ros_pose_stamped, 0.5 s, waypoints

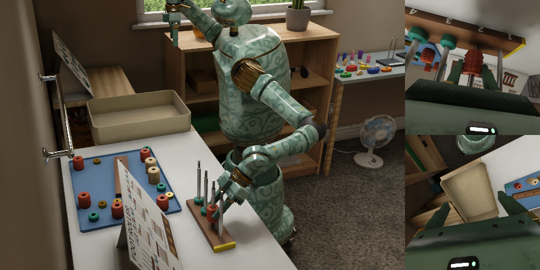R 352 -101 411, 1 0 -100, -1 100 0, 110. L 312 670 81, 65 14 -75, -20 98 0, 42. Base. Camera 522 1743 933, -14 -87 -47, -99 16 1
right_pose: {position: {x: 0.3516, y: -0.1011, z: 0.4107}, orientation: {x: -0.004, y: 1.000, z: -0.002, w: 0.003}}
right_gripper: {position: 0.1100}
left_pose: {position: {x: 0.3120, y: 0.6703, z: 0.0814}, orientation: {x: -0.096, y: 0.930, z: 0.037, w: 0.352}}
left_gripper: {position: 0.0422}
base: {forward: 0.0000, left: 0.0000, turn_left: 0.000}

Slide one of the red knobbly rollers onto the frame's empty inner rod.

right_pose: {position: {x: 0.3514, y: -0.1014, z: 0.4109}, orientation: {x: -0.004, y: 1.000, z: -0.002, w: 0.003}}
left_pose: {position: {x: 0.3122, y: 0.6704, z: 0.0564}, orientation: {x: -0.096, y: 0.931, z: 0.037, w: 0.351}}
left_gripper: {position: 0.0322}
base: {forward: -0.0001, left: -0.0001, turn_left: 0.000}
